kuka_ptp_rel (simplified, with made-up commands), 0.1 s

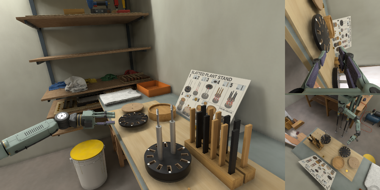R joints -115 69 82 88 45 37 -12, 655 509 892, 99 -8 -15, 13 -20 97, 38. Torso joints 611. Base. Camera 631 -311 1272, 24 92 -31, 96 -28 -9

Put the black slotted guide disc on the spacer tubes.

PTP_REL {A1 0.64, A2 -1.07, A3 -0.06, A4 -1.86, A5 -0.76, A6 -0.67, A7 -0.70}
